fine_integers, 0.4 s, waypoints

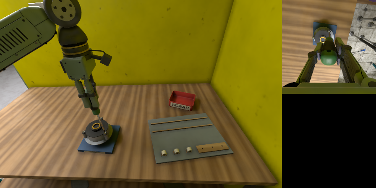R 629 111 253, 0 0 -100, -93 -35 0, 31. Base. Camera 359 -165 511, 75 30 -58, 33 -94 -6
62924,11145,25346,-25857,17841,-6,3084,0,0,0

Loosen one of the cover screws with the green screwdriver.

63223,10910,25300,-14940,27629,2,2162,2,-4,1
